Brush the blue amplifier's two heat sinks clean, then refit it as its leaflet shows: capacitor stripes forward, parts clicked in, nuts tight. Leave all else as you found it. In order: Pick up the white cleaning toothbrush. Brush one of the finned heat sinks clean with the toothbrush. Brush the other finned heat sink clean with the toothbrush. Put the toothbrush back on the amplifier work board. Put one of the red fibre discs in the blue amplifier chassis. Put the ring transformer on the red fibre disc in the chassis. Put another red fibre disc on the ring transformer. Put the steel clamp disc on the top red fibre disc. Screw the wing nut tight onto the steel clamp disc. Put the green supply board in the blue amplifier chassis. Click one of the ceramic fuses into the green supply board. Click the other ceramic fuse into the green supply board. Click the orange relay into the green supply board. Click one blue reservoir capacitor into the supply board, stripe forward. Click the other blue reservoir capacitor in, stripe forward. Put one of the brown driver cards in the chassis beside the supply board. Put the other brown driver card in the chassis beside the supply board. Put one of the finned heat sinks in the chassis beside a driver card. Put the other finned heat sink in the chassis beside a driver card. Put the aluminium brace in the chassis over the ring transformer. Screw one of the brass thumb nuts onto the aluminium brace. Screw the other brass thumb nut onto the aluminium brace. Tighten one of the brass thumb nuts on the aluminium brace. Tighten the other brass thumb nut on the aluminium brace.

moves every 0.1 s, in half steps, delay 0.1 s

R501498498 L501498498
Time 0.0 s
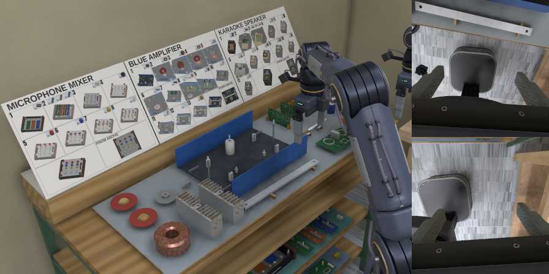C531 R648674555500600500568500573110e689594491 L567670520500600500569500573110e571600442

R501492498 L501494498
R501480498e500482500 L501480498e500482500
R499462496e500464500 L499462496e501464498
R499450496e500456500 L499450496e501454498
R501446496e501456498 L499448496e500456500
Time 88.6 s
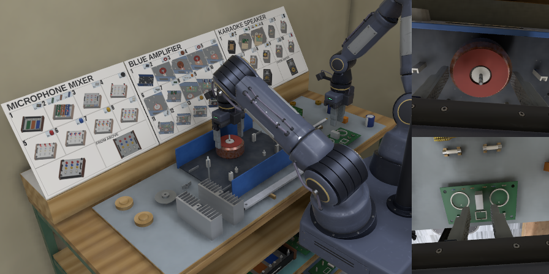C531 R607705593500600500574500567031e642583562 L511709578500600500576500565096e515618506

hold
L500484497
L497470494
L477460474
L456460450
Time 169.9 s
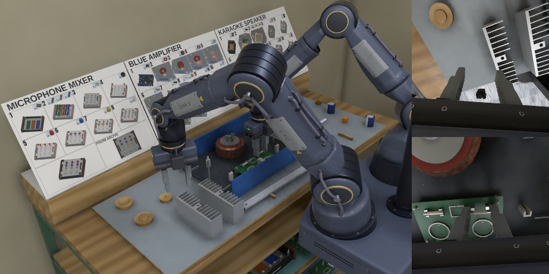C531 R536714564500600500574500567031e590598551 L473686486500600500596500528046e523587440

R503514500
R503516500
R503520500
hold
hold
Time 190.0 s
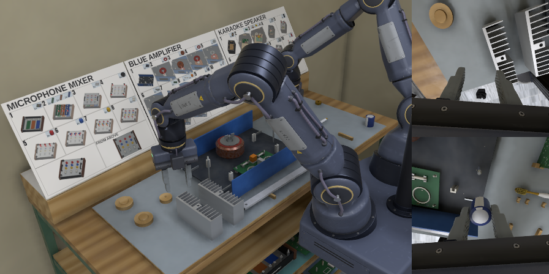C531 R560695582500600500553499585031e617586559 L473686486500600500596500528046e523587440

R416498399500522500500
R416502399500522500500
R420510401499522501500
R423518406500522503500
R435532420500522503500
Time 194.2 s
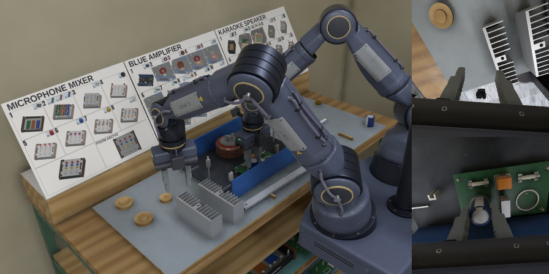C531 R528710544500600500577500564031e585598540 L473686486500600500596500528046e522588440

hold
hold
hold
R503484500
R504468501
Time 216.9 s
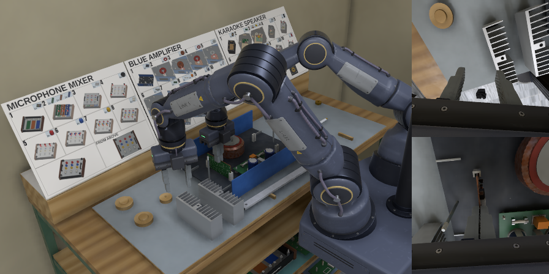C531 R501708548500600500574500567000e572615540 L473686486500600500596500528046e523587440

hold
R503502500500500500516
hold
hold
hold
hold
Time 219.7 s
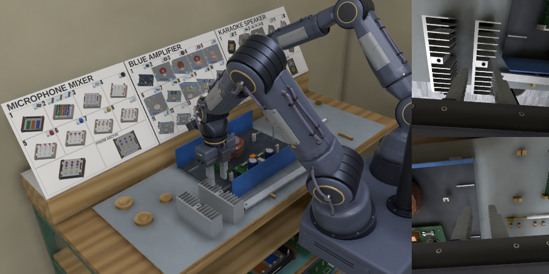C531 R549694611500600500574500567024e606599570 L500695504500600500575500567036e523586448

R571504589
R557508571
R541512548
R524512527
R510508509
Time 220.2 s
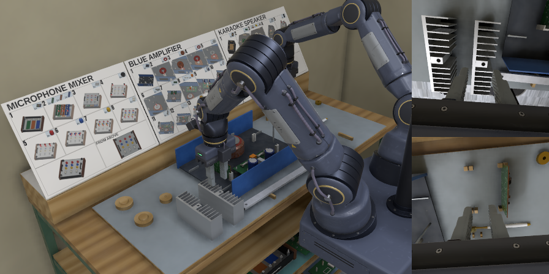C531 R566695633500600500574500567024e613603579 L500695504500600500575500567036e523586448

hold
hold
hold
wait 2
R499498499
hold
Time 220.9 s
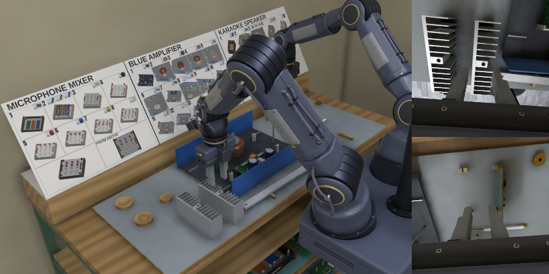C531 R567697634500600500574500567024e613604580 L500695504500600500575500567036e523586448

hold
hold
R507504504
R519514512
R532528524
R540540533
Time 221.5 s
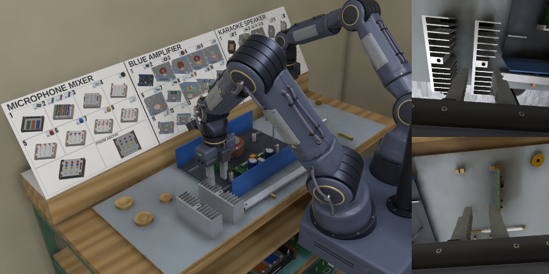C531 R569699636500600500574500567024e613605581 L500695504500600500575500567036e523586448

R534548531
R524548519
R512538508
R504526501 L501500499
R501512499
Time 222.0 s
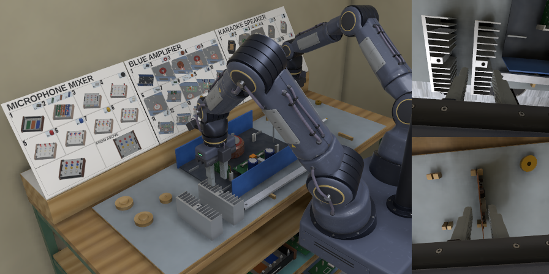C531 R575710641500600500574500567024e614611586 L500695504500600500575500567036e523586448

hold
hold
R501498499500500500476
hold
R501498499
hold
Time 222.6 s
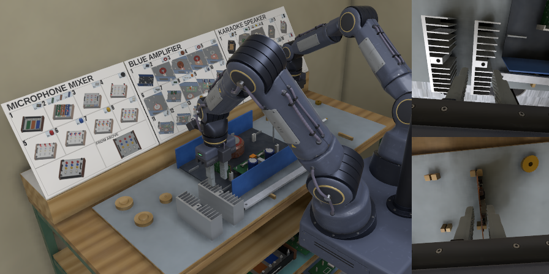C531 R575711642500600500574500567019e614612587 L500695504500600500575500567036e523586448

hold
hold
hold
hold
R503486500
R501474499
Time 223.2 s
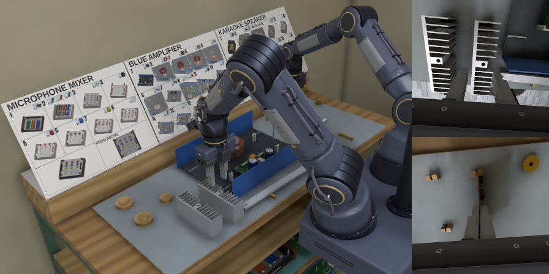C531 R575711641500600500574500567000e614612587 L500695504500600500575500567036e523586448

R500458497500496500500
R497446492500486500500
R492438479500460500500
R483440465500436500500
R475444453500420500500
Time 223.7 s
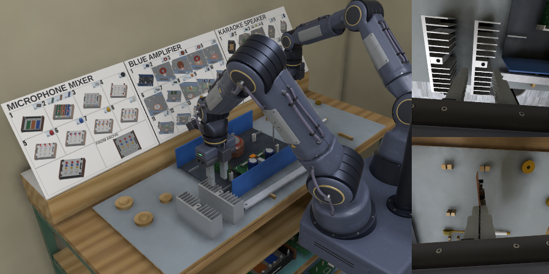C531 R574699639500600500560500580000e617607584 L500695504500600500575500567036e523586448

R470448446500414500500
R470454443500412500500
R469460442500412500500
R467464441500412500500
R469470439500412500500
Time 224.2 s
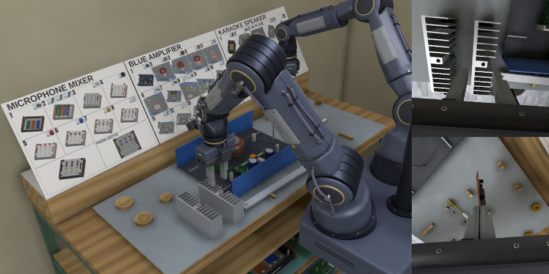C531 R565687625500600500485500599000e621599578 L500695504500600500575500567036e523586448

R466474437500410500500
R466478437500412500500
R466482437500412500500
R467488438500412500500
R467494438500410500500
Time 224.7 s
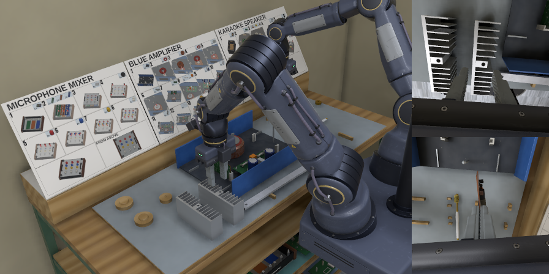C531 R557681610500600500422500562000e622595575 L500695504500600500575500567036e523586448

R466500437499408501500
R466508439499410501500
R467518441500408500500
R470530446500412500500
R473544449500414500500
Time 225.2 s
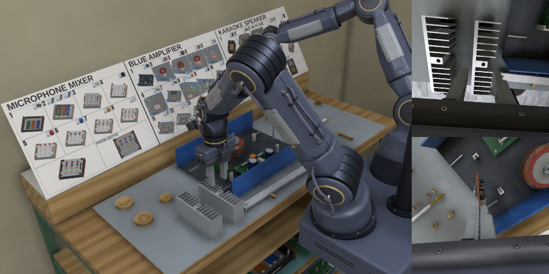C531 R548683594500600500401500484000e619597575 L500695504500600500575500567036e523586448

R481556461500430500500
R489562474500448500500
R495550487499472501500
R500536494
R501516499
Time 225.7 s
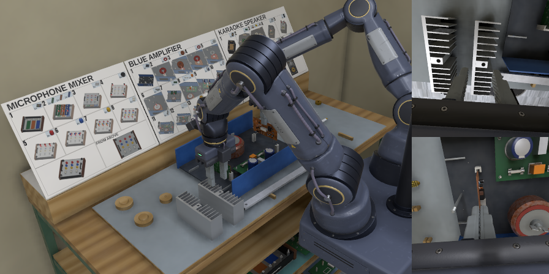C531 R543697585500600500425500433000e613604579 L500695504500600500575500567036e523586448

hold
R501498499501500501500
hold
hold
R503498500499500499500
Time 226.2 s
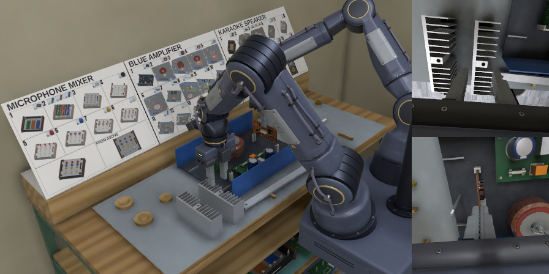C531 R542699585500600500426500433000e612604580 L500695504500600500575500567036e523586448

R501498501494500495500
R501500501491500492500
R501504499494500495500
R501508499
R500506500
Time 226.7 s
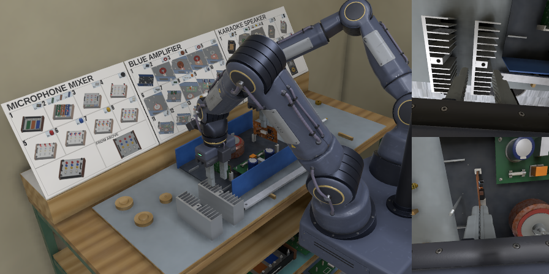C531 R542700585504600496426500433000e611607581 L500695504500600500575500567036e523586448

R500504503
R501502501503500503500
R503504497504500504500
R503506497506500505500
R504508496506500505500
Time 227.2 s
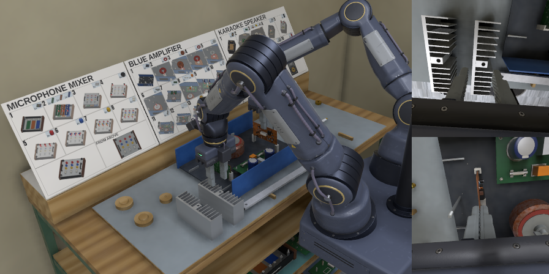C531 R542701585502600498426500433000e611607581 L500695504500600500575500567036e523586448

R504506498504500504500
R503508500
R503508500
R501508499
R503508497
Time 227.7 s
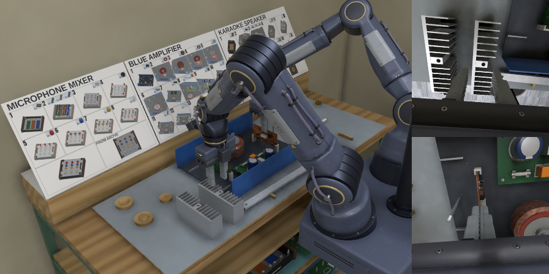C531 R543704585500600500426500433000e611606580 L500695504500600500575500567036e523586448

R503508497
R503508500
R503508500
R501508499
R501510499
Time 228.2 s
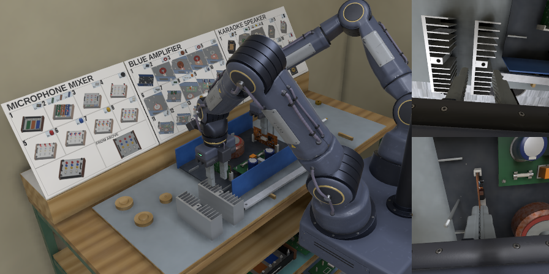C531 R543706585500600500426500433000e610607581 L500695504500600500575500567036e523586448

R501508499
R503508500
hold
R501498499
hold
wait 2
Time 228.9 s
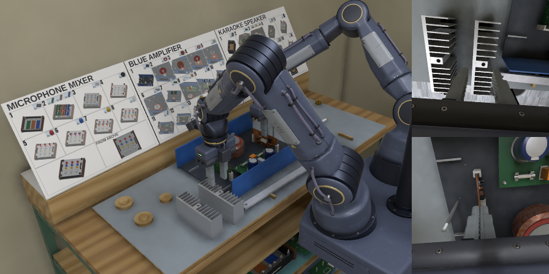C531 R543708584500600500426500433000e609608581 L500695504500600500575500567036e523586448

hold
hold
R503498500500500500516
hold
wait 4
R500484500 L501510499
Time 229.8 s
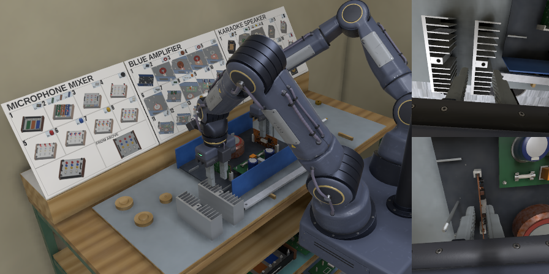C531 R543708585500600500426500433016e609608581 L500695504500600500575500567036e523586448

R500468500 L501524499
R501446501 L501540499
R507436507500504500526 L503552497
R522444536500516500500 L501552499
R536466568500530500500 L503540500
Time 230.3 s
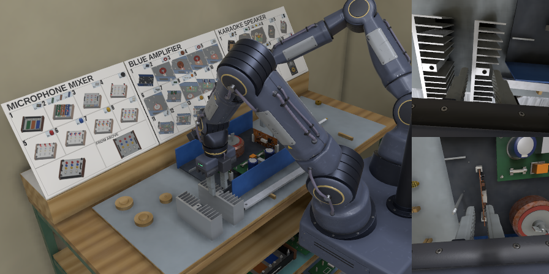C531 R543697586500600500424500435016e613604579 L500705503501600500575500567036e518589452

R547486597500540500500 L503526500
R554498611500542500500 L503516500500500500464
R557508616500542500500
R558512617500540500500
R560518616500540500500
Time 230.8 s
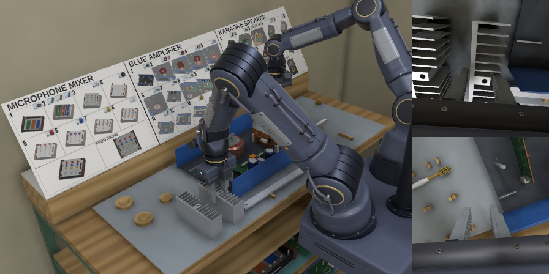C531 R556695613500600500406500465035e621604583 L500710504501600500575500567036e514592455

R557520616500538500500
R555522615500538500500
R557526616500540500500
R554530611501540501500
R553532608503538500500
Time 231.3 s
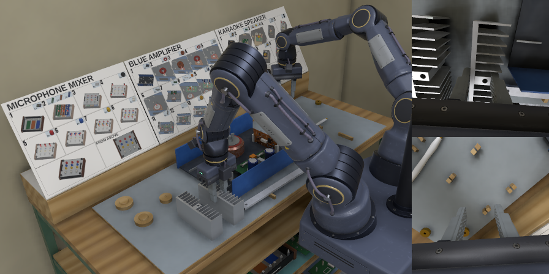C531 R569701641500600499400500497042e624615592 L500710504501600500575500567029e515592455

R549534598501536499500
R541534586501534499500
R527530557501526501500
R516522530501514501500
R508512512503506500500
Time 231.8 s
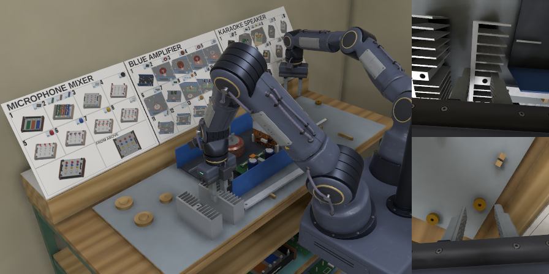C531 R580709665500600499404500528042e621635600 L500710504501600500575500567029e515592455

R501502501501502499500
hold
hold
R501498499 L500486497
L500466497
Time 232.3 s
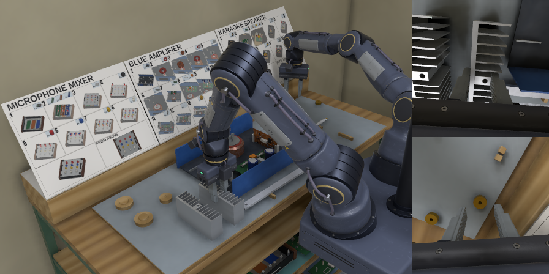C531 R581711667500600500405500531042e620638600 L500710504501600500575500567029e515592455

L501434499
L503408503
R503498497 L511402515
L520410534
L539424567
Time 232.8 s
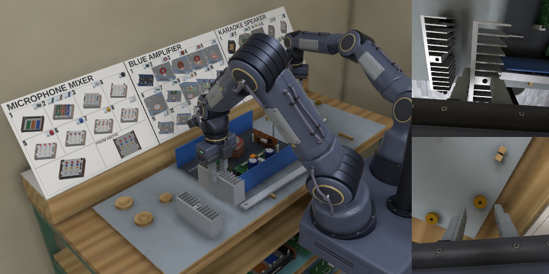C531 R581711667500600500405500531042e620637600 L501694505501600499575500567029e524586448

L554442592
L565456610
L566464611
L569472614e481520583
L569478611501500501500e486524590
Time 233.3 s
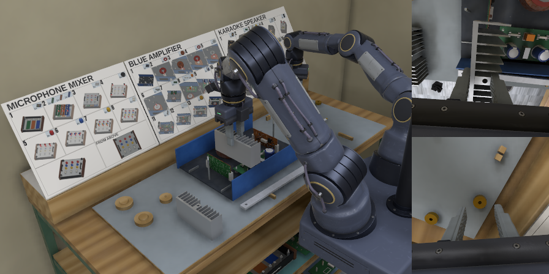C531 R581711667500600500405500531042e620637600 L516679532501600499575500567029e524586460

L571484615
L571486615
L568492613
L568496613
L568500613
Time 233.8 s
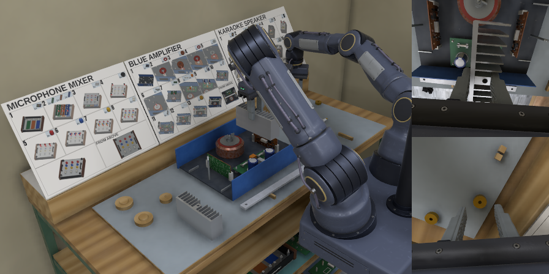C531 R581711667500600500405500531042e620637600 L534676563500600499574501567029e524593486

L566506611
L560516600
L549524583e537560582
L529526551
L512524522
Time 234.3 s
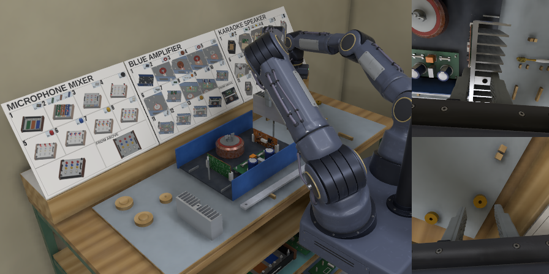C531 R581711667500600500405500531042e620637600 L550681589500600499575501567029e535606512

L502512504
hold
hold
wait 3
L500494494
L498494493
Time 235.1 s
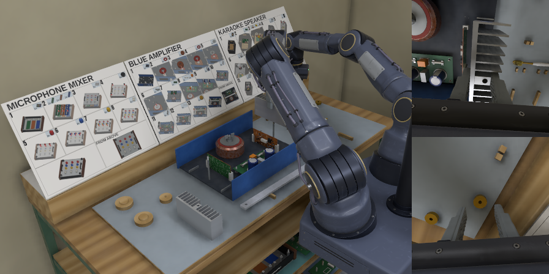C531 R581711667500600500405500531042e620637600 L551684591500600499575500567029e536610515

hold
hold
hold
L499496499
hold
L496500499
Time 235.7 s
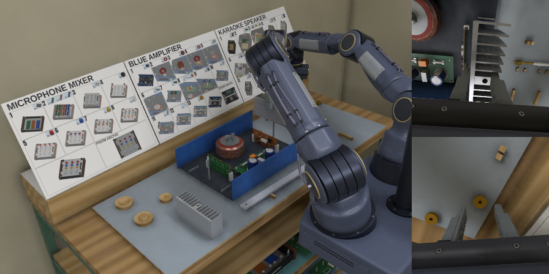C531 R581711667500600500405500531042e620637600 L550683591500600499575500567029e536609515

L497504497
L498506496
L501506496
L500506497
L500506497
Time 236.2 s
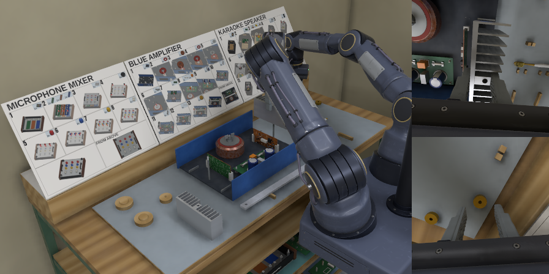C531 R581711667500600500405500531042e620637600 L550685591500600500575500567029e536610515

L500502497
hold
L500496497
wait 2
L500504497
L500516497
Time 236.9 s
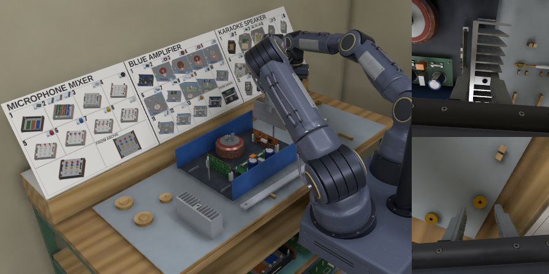C531 R581711667500600500405500531042e620637600 L550687591500600499575500567029e536611516

L500530494
L501542496
L501548496
L498548496
L498544496
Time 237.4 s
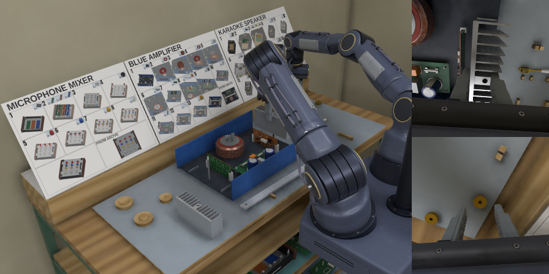C531 R581711667500600500405500531042e620637600 L550695591500600499575500567029e535614518

L500538497
L500528497
L500518497
L500508497
L500504497
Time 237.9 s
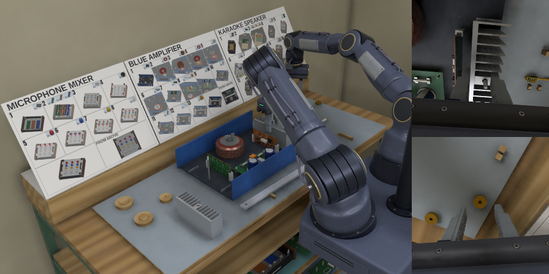C531 R581711667500600500405500531042e620637600 L550706591500600499575500567029e535618520

L500500497
hold
hold
L500496497
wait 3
L500498497500500500511
hold
hold
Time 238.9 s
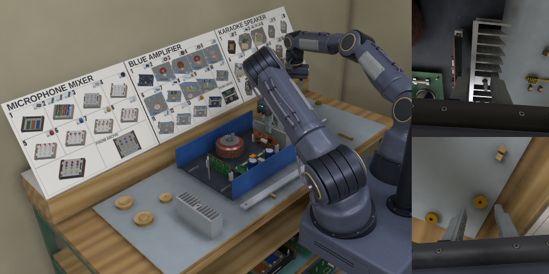C531 R581711667500600500405500531042e620637600 L550707591500600499575500567029e535618520

hold
hold
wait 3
L500486497
L501470496
L501446496
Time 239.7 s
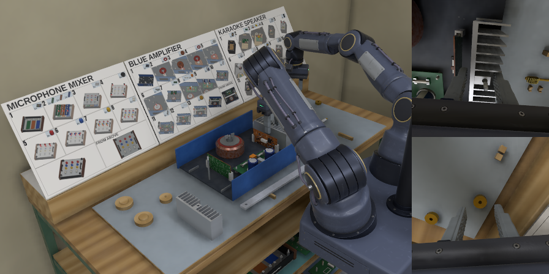C531 R581711667500600500405500531042e620637600 L550707591500600499575500567040e535618520

L498434493
L486442477
L471462455500500500510
L450474425
L437480400
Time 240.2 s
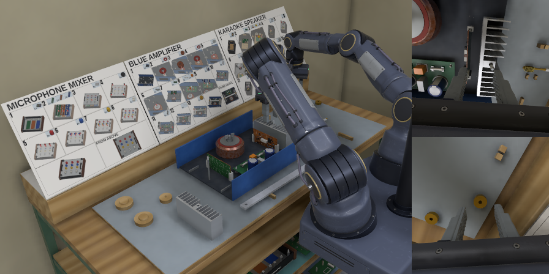C531 R581711667500600500405500531042e620637600 L548694588500600500575500567040e533610514

L429486387e446452405
L426490385500500500500e451458402
L425492383e460462401
L425494381
L425496381
